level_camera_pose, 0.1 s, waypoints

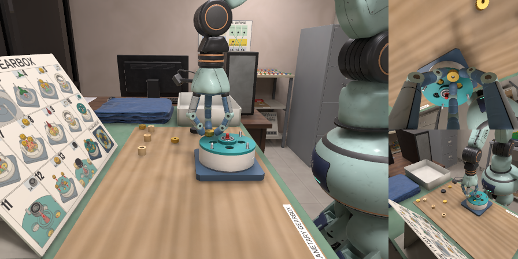R 39 195 603, 0 100 0, 85 0 53, 26, tips 0 -22 146, 18 11 145, -18 10 146. Base. Camera 288, 0 31 95, 100 -1 0
R510549401500600500585500553026t500500500i500500500m500500500 B500500500

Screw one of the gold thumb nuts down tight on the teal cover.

R510548401500600499566500575029t500498501i502501501m498501501
